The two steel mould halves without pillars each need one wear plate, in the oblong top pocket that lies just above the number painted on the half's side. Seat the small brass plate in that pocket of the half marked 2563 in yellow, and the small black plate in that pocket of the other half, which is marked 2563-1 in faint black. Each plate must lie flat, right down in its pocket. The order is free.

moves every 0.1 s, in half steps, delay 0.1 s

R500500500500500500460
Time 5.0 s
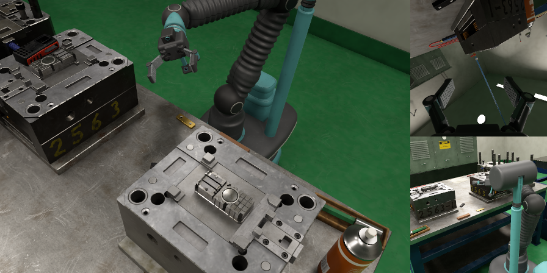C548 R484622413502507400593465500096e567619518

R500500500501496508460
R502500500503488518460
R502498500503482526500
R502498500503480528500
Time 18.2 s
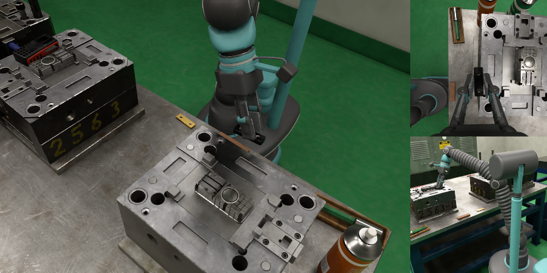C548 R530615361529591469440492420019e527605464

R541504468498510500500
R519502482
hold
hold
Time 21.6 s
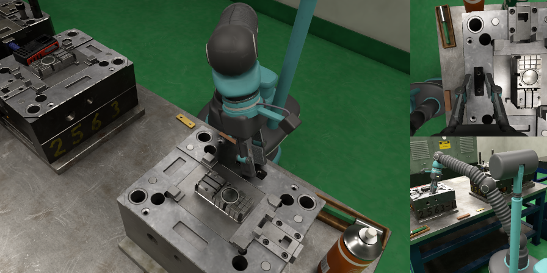C548 R527624350528593478437500422027e525612448

R504486499
hold
hold
R500500500
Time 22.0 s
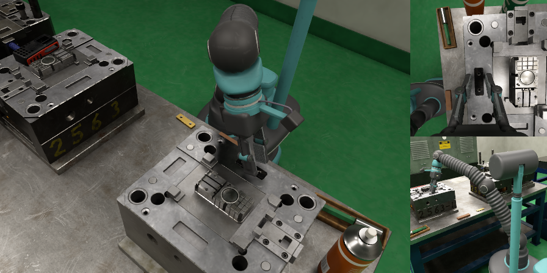C548 R528623349528593478437500422027e524613447

hold
R500500500500500500484
hold
hold
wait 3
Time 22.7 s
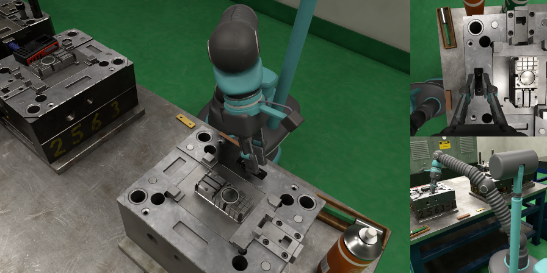C548 R528623349528593478437500422012e524613447

hold
R500502500
R500506500
R500510500
R500508500
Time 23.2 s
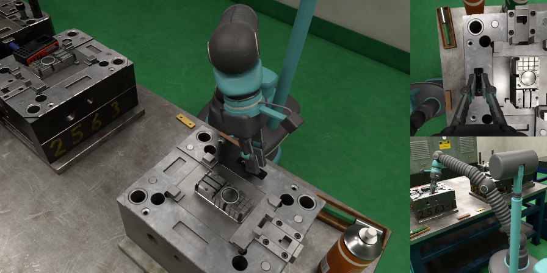C548 R528624349528593478437500422012e525613447

R498506500
hold
hold
R497490515500500502528
R492476534
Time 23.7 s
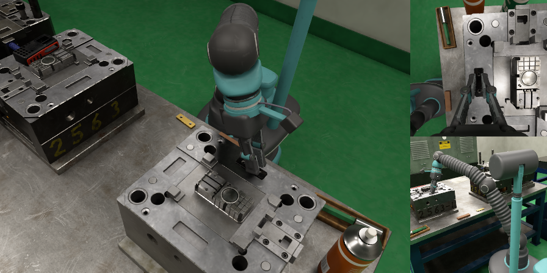C548 R528624349528593477437500422012e525613448

R483468562
R474474584498502502500
R467486601
R464498606500502502500
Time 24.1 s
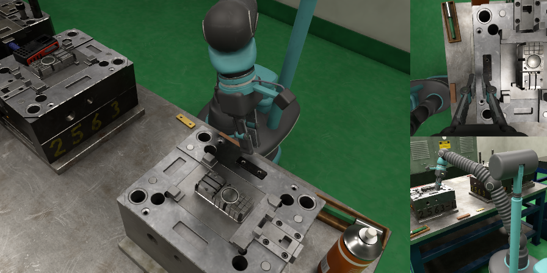C548 R524619361527593477437499422016e525607460

R461512602
R461520600502502502500
R459530599
R458536595502502502500
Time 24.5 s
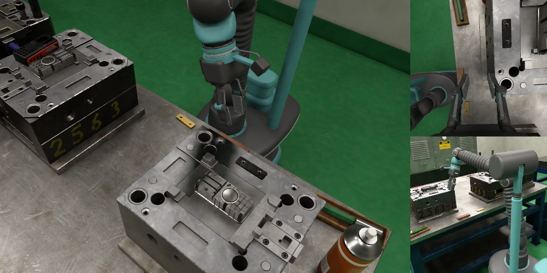C548 R517621383526594476436498423040e528600483

R457544591
R457554587502502502500
R458562581502504502500
R458568573
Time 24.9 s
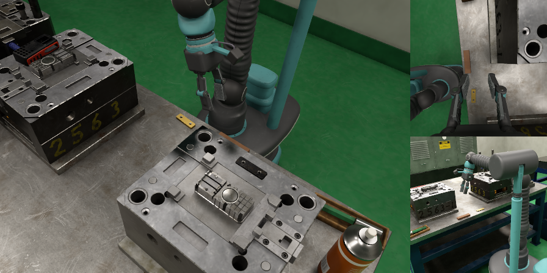C548 R508630402526594476435499424040e533599500

R457576565502502502500
R456582559
R460584550504502501500
R465584541
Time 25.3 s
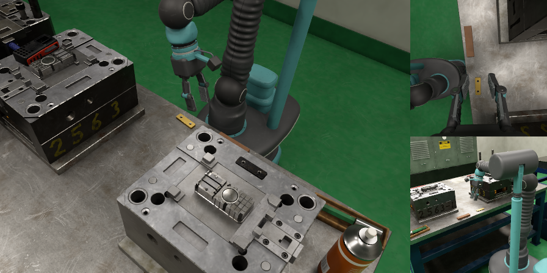C548 R499646416525594477434499425040e539600509

R470570528502502502500
R478550516
R489526506
hold
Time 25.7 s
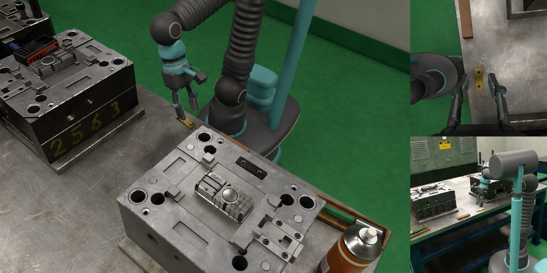C548 R493661423525594478433500426040e541600509

R500500500500502500500
hold
hold
R500514502
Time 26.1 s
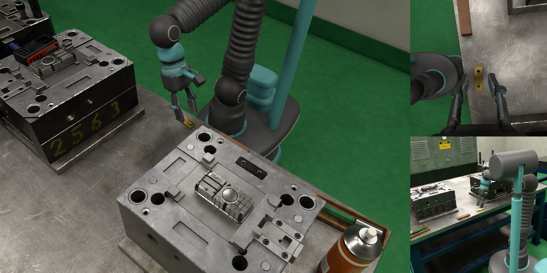C548 R492662423525594477432500427040e541600509

R502528502500502500500
R502530502
R500518500
R500510500
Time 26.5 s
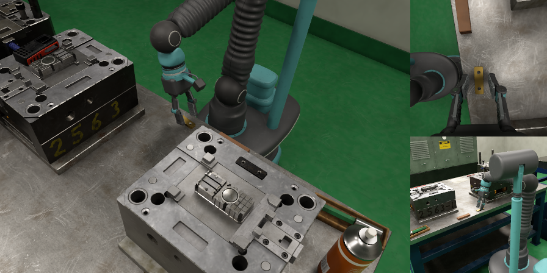C548 R492667423524594477431500427040e541600509

hold
R500500500
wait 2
R500500500500500500460
hold
